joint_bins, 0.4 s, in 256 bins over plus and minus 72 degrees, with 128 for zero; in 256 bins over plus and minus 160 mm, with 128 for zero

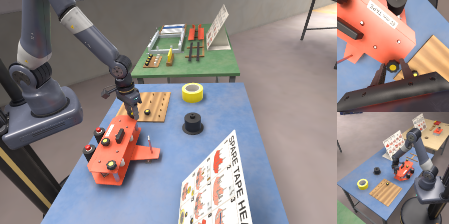R joints 40 39 106 0 35 128, 349 -238 108, 0 0 -100, -22 98 0, 40. Torso joints 576. Base. Camera 159 -918 625, 38 70 -61, 84 -53 -9

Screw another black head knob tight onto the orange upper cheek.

128 128 128 128 128 43 92 128 128 128 128
